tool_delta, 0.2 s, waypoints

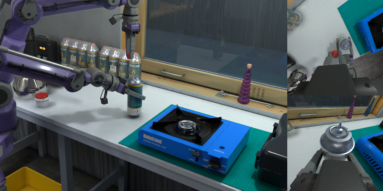R -3 599 1384, 73 50 46, 53 0 -85, 67. L -45 427 1423, 0 100 0, 53 0 -85, 20. Camera 1503, 1 40 92, 100 -4 0

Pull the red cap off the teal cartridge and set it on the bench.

R488500507500500500490 L500468528500500500480
